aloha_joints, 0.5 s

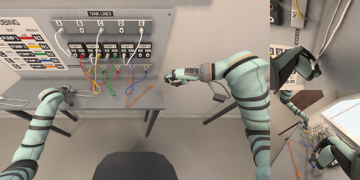R joints 37 52 -1 133 110 -89 11, 411 -149 1088, 34 25 -91, 24 91 34, 0, tips 15 30 90, 16 48 91, 6 37 62. L joints 13 36 7 110 31 -82 22, 510 457 885, 18 49 -85, -98 5 -18, 4, tips 14 -27 90, 15 -50 92, 6 -37 53. Torso joints 247. Base. Head 0 43. Camera 139 0 1368, 64 0 -77, 0 -100 0
[0.219, 0.636, 0.121, 1.919, 0.540, -1.427, 0.385, 0.05, 0.014, -0.027, 0.090, 0.015, -0.050, 0.092, 0.006, -0.037, 0.053, 0.648, 0.915, -0.014, 2.321, 1.928, -1.550, 0.185, 0.00, 0.015, 0.030, 0.090, 0.016, 0.048, 0.091, 0.006, 0.037, 0.062, 0.247, 0.000, 0.000, 0.000, 0.000, 0.749]

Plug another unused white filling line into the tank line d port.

[0.242, 0.874, 0.279, 2.011, 0.981, -1.548, 0.210, 0.00, 0.014, -0.033, 0.087, 0.016, -0.043, 0.088, 0.006, -0.037, 0.053, 0.647, 0.915, -0.014, 2.322, 1.927, -1.550, 0.185, 0.00, 0.015, 0.030, 0.090, 0.016, 0.048, 0.091, 0.006, 0.037, 0.061, 0.247, 0.000, 0.000, 0.000, 0.000, 0.749]
